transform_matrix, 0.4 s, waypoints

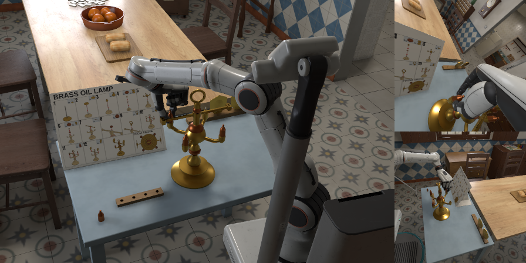R 613 264 1003, -8 -15 -99, 72 -69 5, 6, tips 21 46 176, 22 83 178, 10 64 89, -15 61 80, -31 59 72. Camera -686 578 1975, 75 -24 -62, -27 -96 5
matrix: 0.691 0.718 -0.083 0.613 0.703 -0.695 -0.150 0.264 -0.166 0.045 -0.985 1.003; gripper: 0.006; thumb: 0.021 0.046 0.176; index: 0.022 0.083 0.178; middle: 0.010 0.064 0.089; ring: -0.015 0.061 0.080; little: -0.031 0.059 0.072

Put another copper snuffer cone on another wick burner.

matrix: 0.692 0.717 -0.084 0.613 0.703 -0.696 -0.150 0.264 -0.166 0.045 -0.985 1.004; gripper: 0.004; thumb: 0.021 0.045 0.176; middle: 0.009 0.064 0.089; ring: -0.015 0.060 0.080; little: -0.030 0.059 0.073
